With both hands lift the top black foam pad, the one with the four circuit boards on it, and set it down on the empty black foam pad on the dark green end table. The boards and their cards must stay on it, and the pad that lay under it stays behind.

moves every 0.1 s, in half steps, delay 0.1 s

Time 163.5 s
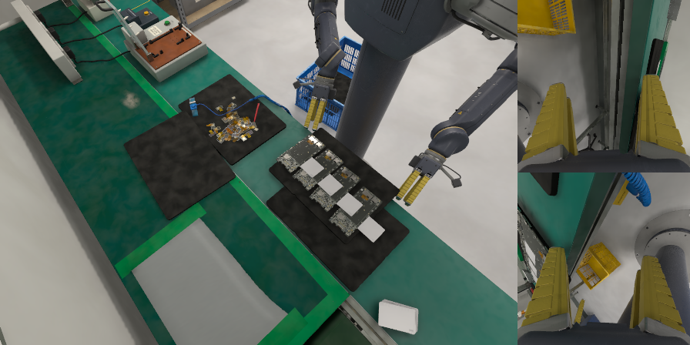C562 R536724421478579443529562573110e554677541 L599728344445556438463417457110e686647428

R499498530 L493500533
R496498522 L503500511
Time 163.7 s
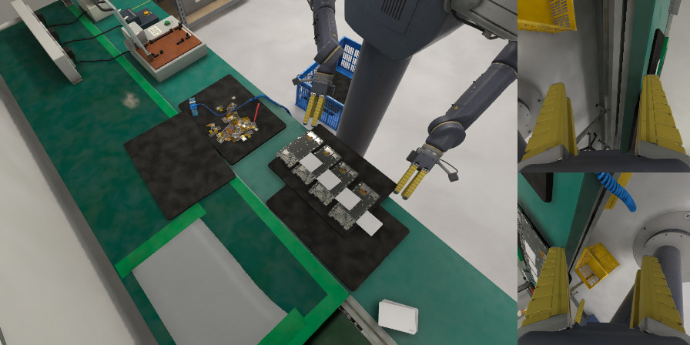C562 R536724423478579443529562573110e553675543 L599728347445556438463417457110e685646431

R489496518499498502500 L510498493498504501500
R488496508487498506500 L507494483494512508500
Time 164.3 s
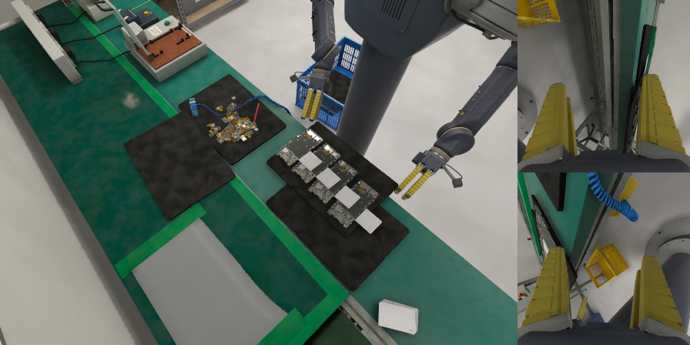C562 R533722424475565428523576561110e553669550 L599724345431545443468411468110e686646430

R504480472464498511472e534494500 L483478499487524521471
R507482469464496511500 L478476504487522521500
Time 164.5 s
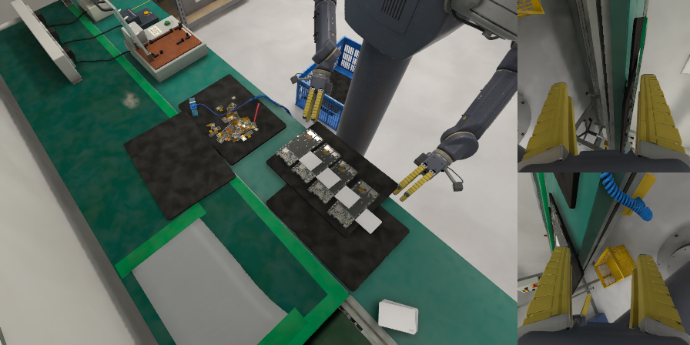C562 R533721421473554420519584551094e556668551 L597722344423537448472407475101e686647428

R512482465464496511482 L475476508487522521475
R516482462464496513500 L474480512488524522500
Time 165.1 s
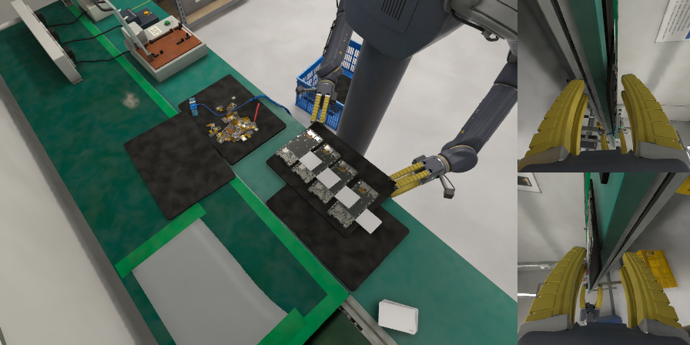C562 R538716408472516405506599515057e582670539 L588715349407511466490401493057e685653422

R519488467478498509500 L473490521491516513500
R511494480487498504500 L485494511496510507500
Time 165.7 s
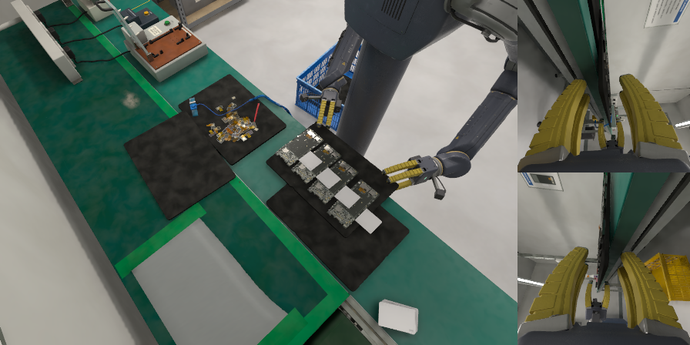C562 R542714403473501404502600501053e593673527 L584714352403502474499400499053e684657418

R500500500500500500460 L500500500500500500460
R500500500500500500460 L500502500500500500460
hold
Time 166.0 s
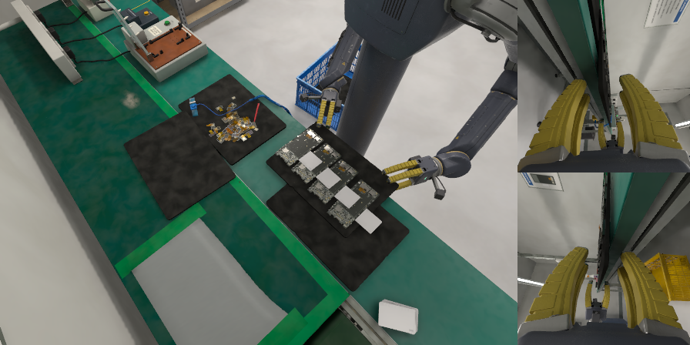C562 R542714403473501404502600501053e593673527 L584714352403502474499400499053e684657418

R500500500500500500460 L500500500
R500500500500500500462 L500498500500500500460
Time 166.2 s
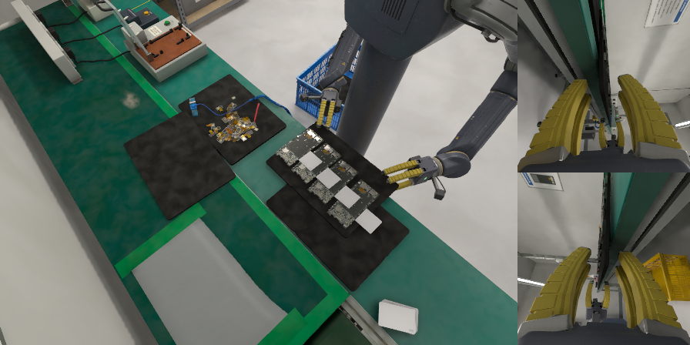C562 R542714403473501404502600501032e593673527 L584714352403502474499400499037e683657418

L500500500500500500469
hold
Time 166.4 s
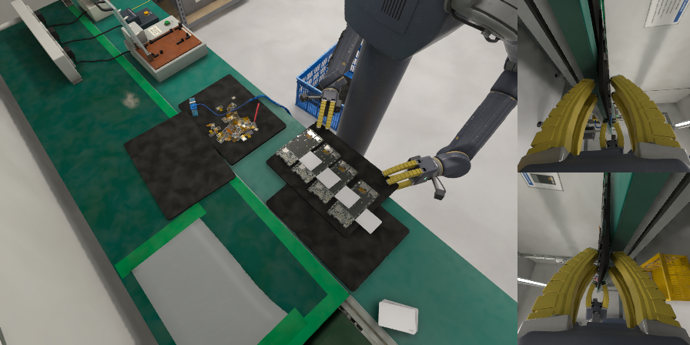C562 R542714403473501404502600501013e593673527 L584714352403502475499400499014e684657418

L500500500
hold
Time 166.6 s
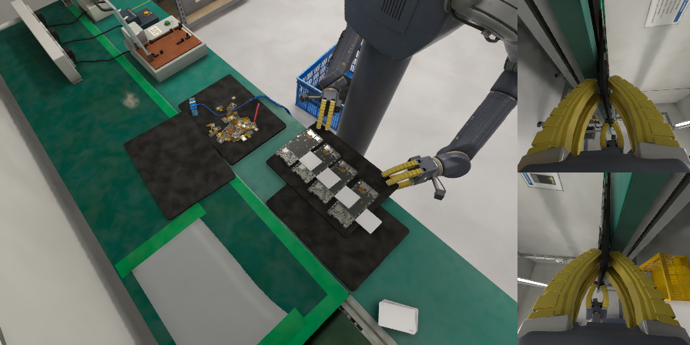C562 R542714403473501404501600501005e593673527 L584714352403502475499400499008e683657418

hold
hold
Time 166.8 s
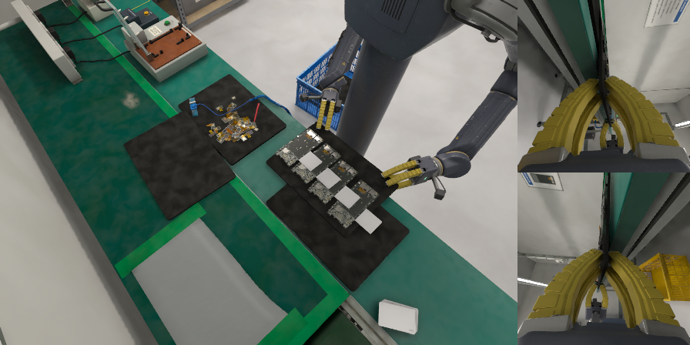C562 R542714403473501404501600501003e593673527 L584714352403502475499400499003e684657418

hold
hold
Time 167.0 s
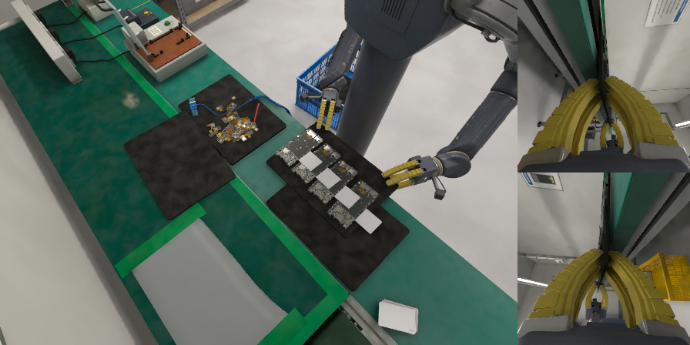C562 R542714403473501404501600501003e593673527 L584714352403502475499400499002e684657418

R500490500 L500492500
R500480500 L500482500
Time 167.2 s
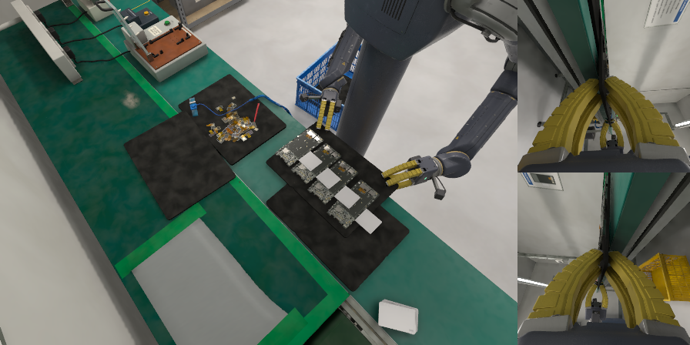C562 R542714403473501404501600501003e593673527 L584714352403502475499400499002e684657418

R500466500 L500468500
R500456500 L500456500
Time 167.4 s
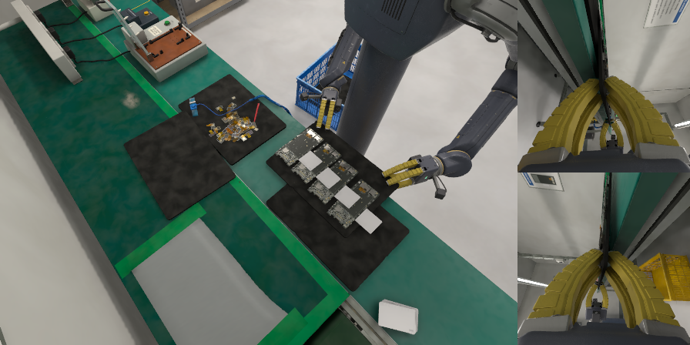C562 R541712403472502404502600501003e593672528 L584712352403502474499400498002e684656418

R499450498 L498448499
R497448497 L497448497
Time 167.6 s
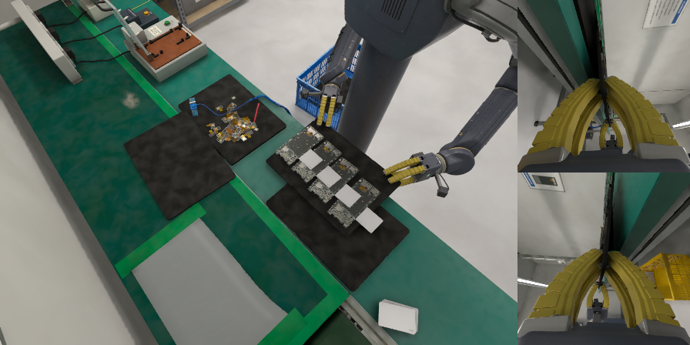C562 R542707403472502404503600501003e592671531 L584708352403502474499400497002e686654418

R494456494 L494456495
R491466492 L492466494
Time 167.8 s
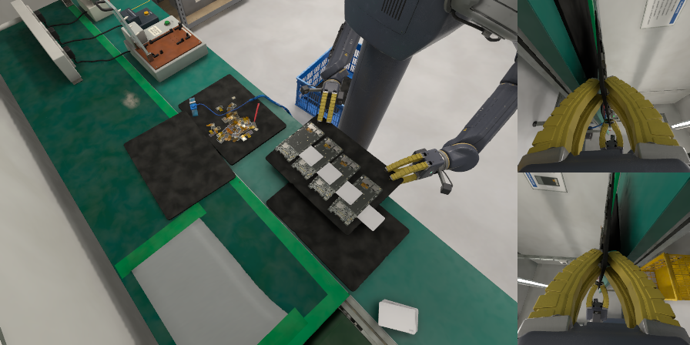C562 R541701402472502404503600501003e589670534 L583701352403502474498400498002e689650419

R492480494 L493480496
hold
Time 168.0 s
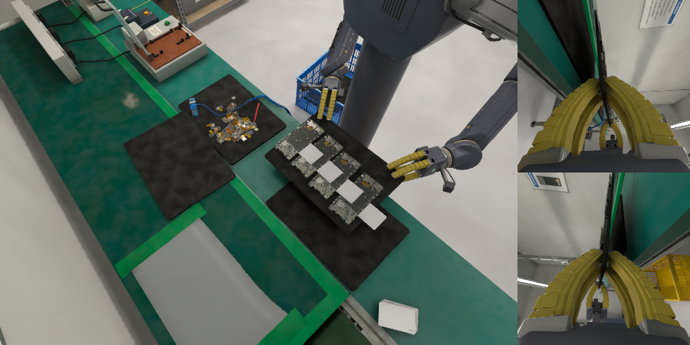C562 R540698402472502404503600501003e587671535 L582698351403502474499400498002e690650418

hold
hold
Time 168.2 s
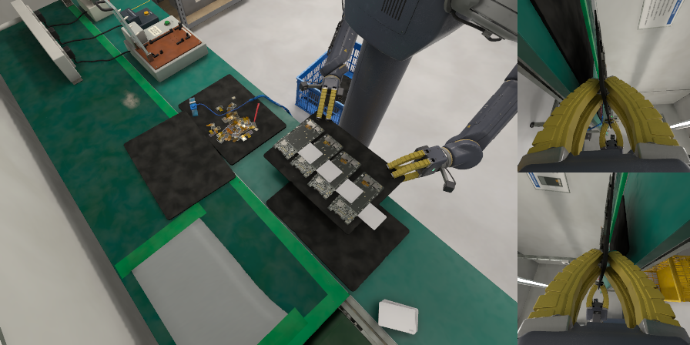C562 R540697402473501404503600501003e587671535 L582698351403502474499400498002e690650418

R488498502 L485498500
R474496504 L471496502
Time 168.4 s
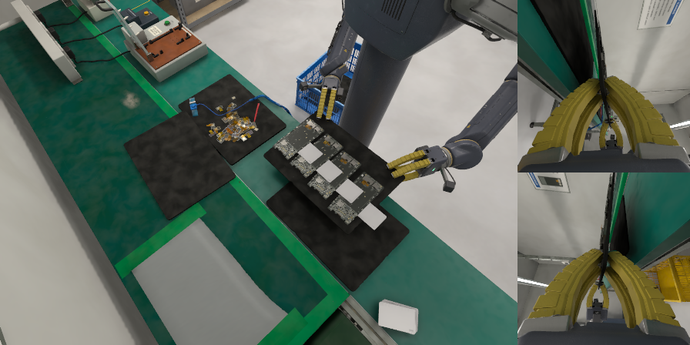C562 R540697402473501404503600501003e587671535 L582698351403502474499400498002e689650418

R454494506501502504500 L451494504
R438494508 L435494507
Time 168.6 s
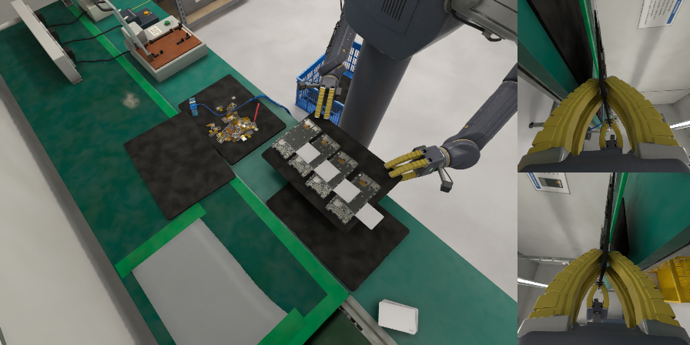C562 R537697402472502404503600501003e585672535 L579697351403502475499400498002e689651418

R418492512 L416492511498502499500
R406492514501502502500 L401490511
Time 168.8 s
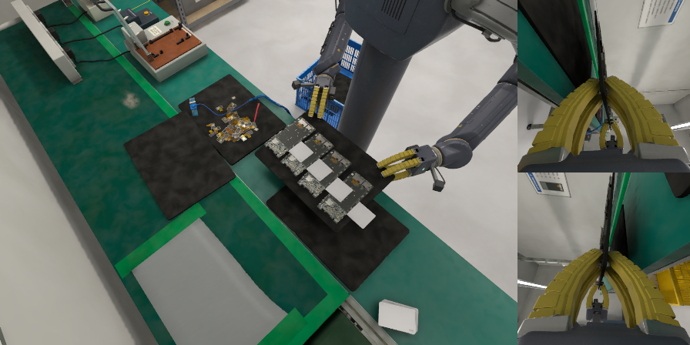C562 R529696403472502404502600501003e575674538 L571697352403502475499400498002e685656416

R402492513 L397492510498504501500
R400494514501502504500 L397494512
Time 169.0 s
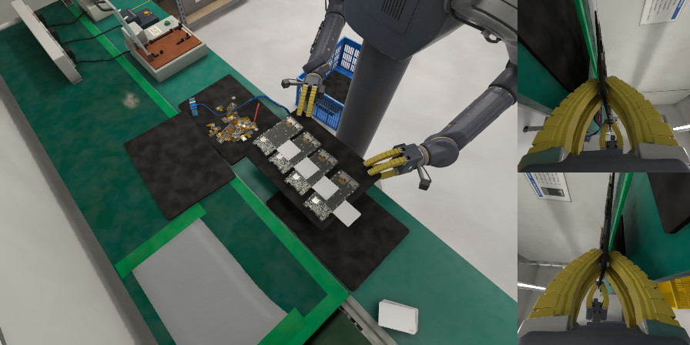C562 R521696404471502404503600501003e570675539 L563696353403502475499400498002e683659414

R400494514501504504500 L397494512
R400496516 L397494512499502498500
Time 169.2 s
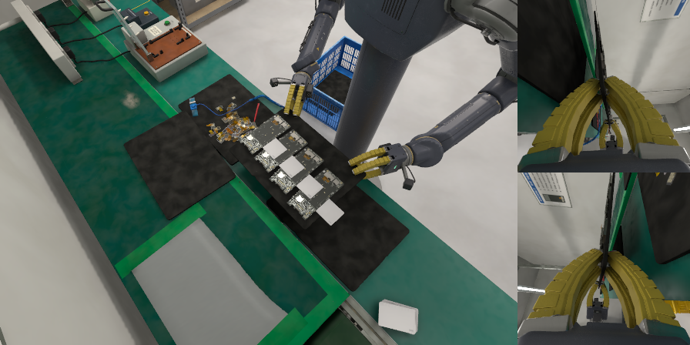C562 R511695406471501404502600501003e560676540 L552695354403501476500400498002e679665410

R400496514 L397496512499504498500
R400498514501502502500 L397498512
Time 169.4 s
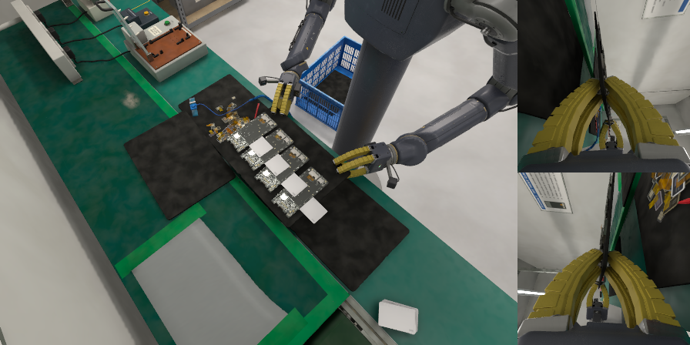C562 R500694407470501405502600501003e552677541 L541695355403501476499400498002e673671405

R400498514502504501500 L397498512499504498500
R402500515 L397498512
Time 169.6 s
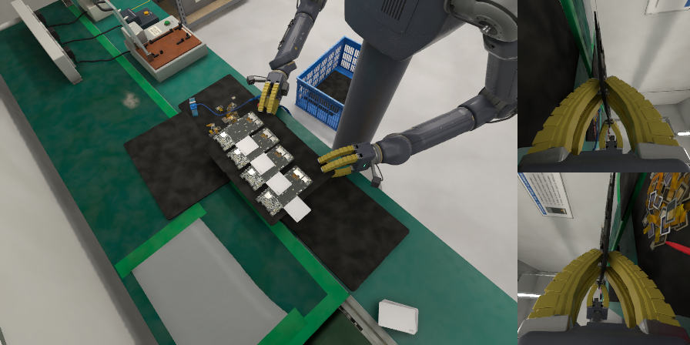C562 R487694409469501405503600500003e540676542 L527694357403501477499400498002e664680394

R402500513503504503500 L397500512499504496500
R400502516 L398502514
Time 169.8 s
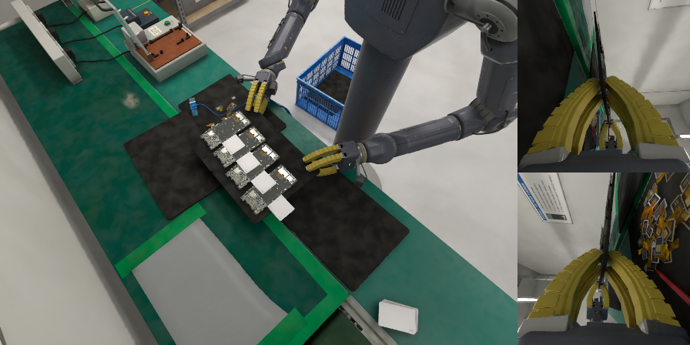C562 R479694410468502405503600501003e536676542 L519694358402502478499400497002e660683390

R402502513502502501500 L399504512499504496500
R402504515504504499500 L397502512
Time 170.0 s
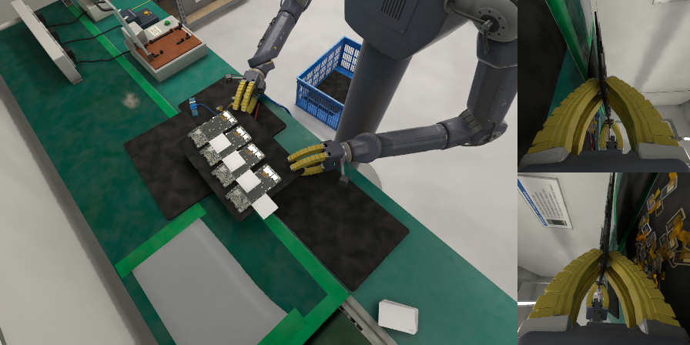C562 R466694412468502405503600501003e525674541 L505695359402503479498400497002e646690380

R402504513 L397502512499504496500
R400506514504504499500 L397504512501504496500
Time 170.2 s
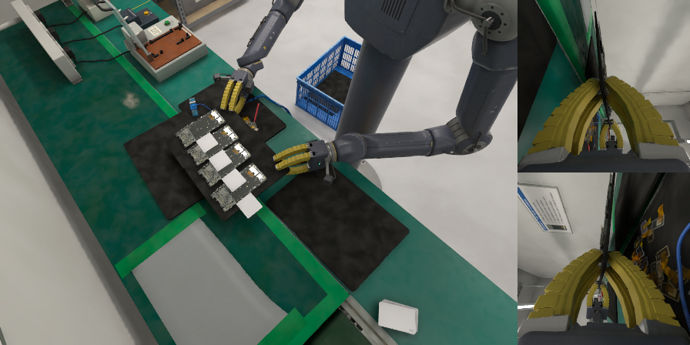C562 R458695413467503406504600502003e521673541 L497695360402503480497400497002e641691377

R400506514506504498500 L397506512503504495500
R402508515506504498500 L399508512502504493500
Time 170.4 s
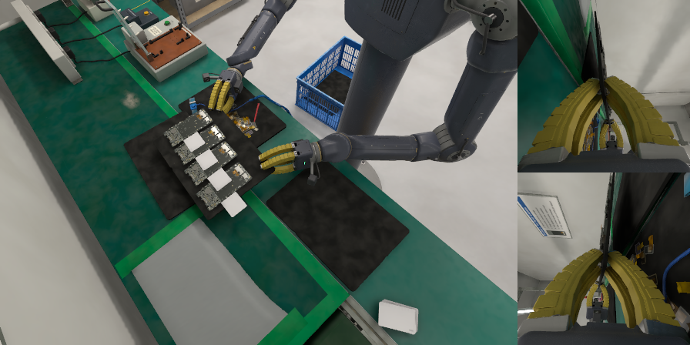C562 R447695415466504406505600502003e514672540 L486695361402505481496400496002e630694372

R410510513506502498500 L407508511502502493500
R420510512505502496500 L417510510502502493500
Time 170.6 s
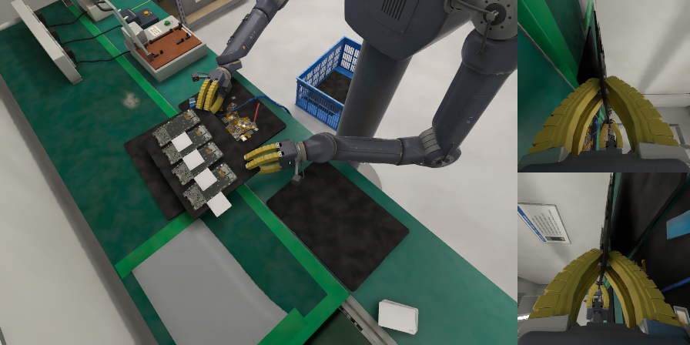C562 R434696417465506406508600504003e503669538 L472696363402507482494400494002e614696368

R434510510507502496500 L431510508502502493500
R448510507507502496500 L445508506502502493500
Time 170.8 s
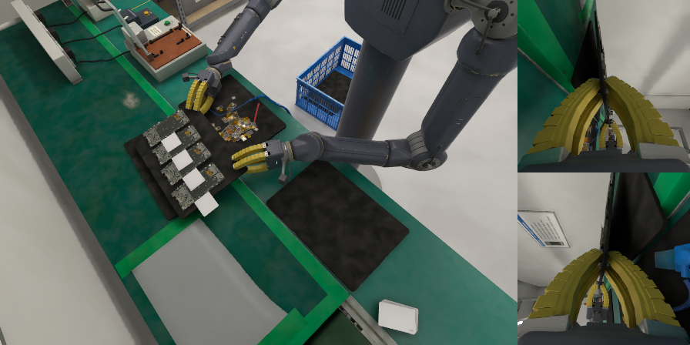C562 R428697418465508407509599505003e500667538 L466697364402509483492401493002e610696368

R462508505506502498500 L462506505502502493500
R476506505504502499500 L474506504
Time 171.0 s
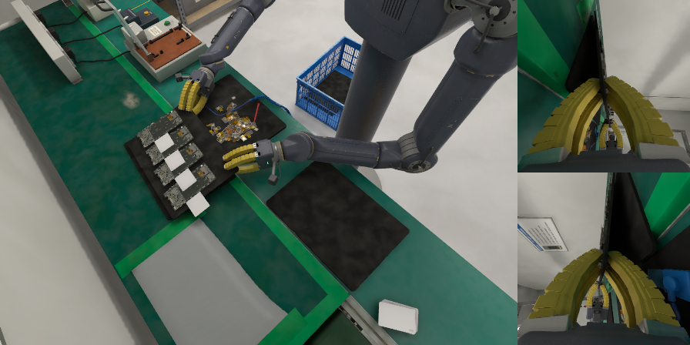C562 R422698418465511407512599507003e495665537 L459698364402511483490401492002e603695366

R488502502 L488502502
hold
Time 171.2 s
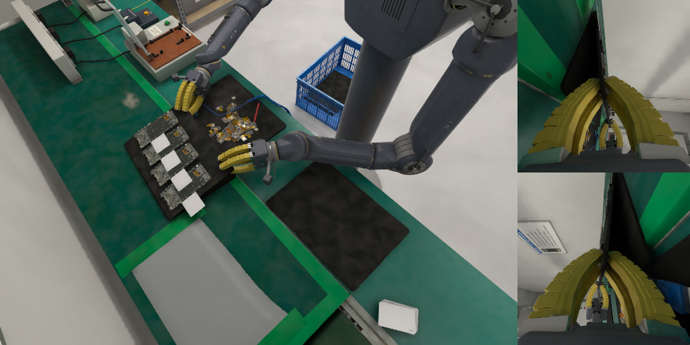C562 R419699419464512407513599508003e493664536 L456699365402513484488401491002e600695365

L500500500498500499500
hold
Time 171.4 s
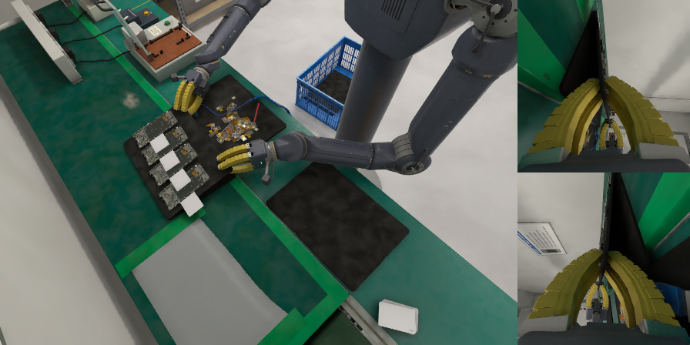C562 R419699419464513407513599508003e493664536 L456699365402513484488401491002e599695365

hold
R501494498508498506514 L498492501494500495514
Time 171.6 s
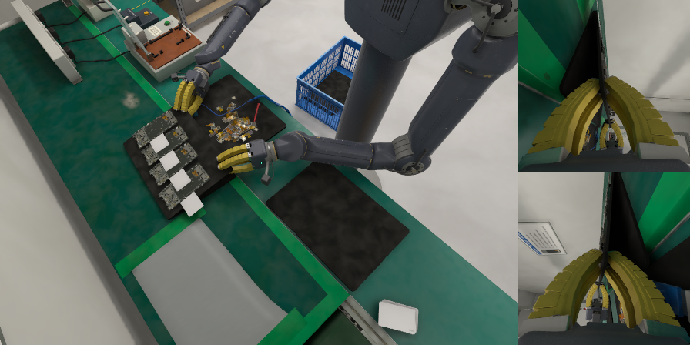C562 R419699419464513407513599508003e493664536 L456699365402514484488401491002e599695364

R501486496517498509532 L498486501490502488532
R502482493523498508500 L496482501492502480500
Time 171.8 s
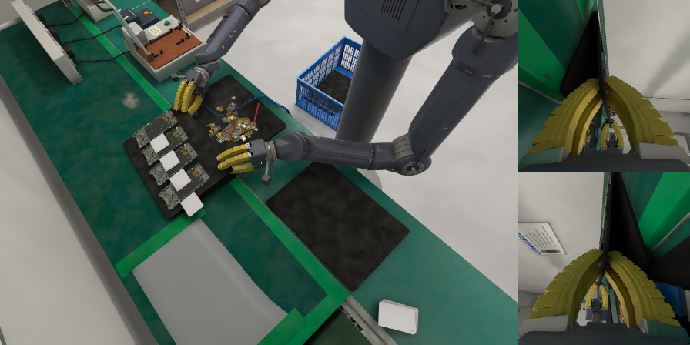C562 R419698419464515408511599512003e489660538 L456698365403516484485401492002e598694361

R505486494527498500540 L499486502497502476540
R500490500526498496540 L498488501501500475540
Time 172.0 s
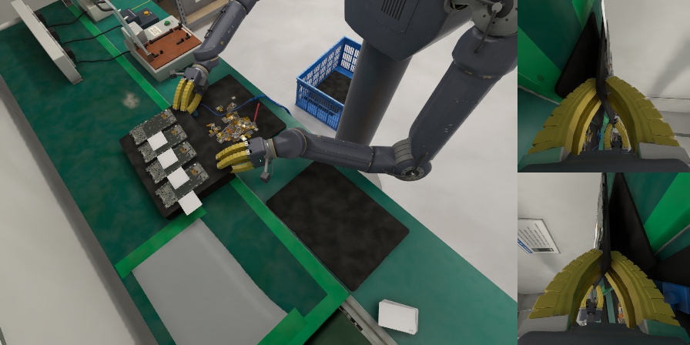C562 R419697418464520409510598518008e486657539 L456697365404521484480402494012e597694358

R498490501523498493540 L498492501501500475540
R499492498522498491537 L496492501501502477533
